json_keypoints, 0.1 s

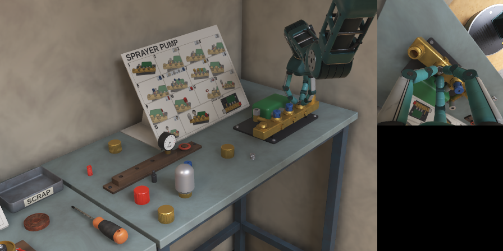R 463 -336 77, 0 0 -100, -31 95 0, 15, tips 0 -15 152, 13 8 152, -14 8 152. Base. Camera -405 896 707, 68 -59 -44, -67 -74 -3
{"arm": {"points": [462.3, -335.9, 196.9, 467.9, -352.5, 76.9, 457.3, -319.6, 76.8], "thumb": [0.0, -15.2, 152.3], "index": [13.2, 7.6, 151.9], "middle": [-14.1, 8.2, 152.1]}, "base": [0.0, 0.0, 0.000]}

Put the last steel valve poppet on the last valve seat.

{"arm": {"points": [462.3, -335.5, 209.4, 468.1, -352.7, 89.5, 457.1, -318.6, 89.4], "thumb": [0.0, -15.8, 152.2], "index": [15.9, 9.2, 152.0], "middle": [-14.6, 8.6, 152.6]}}
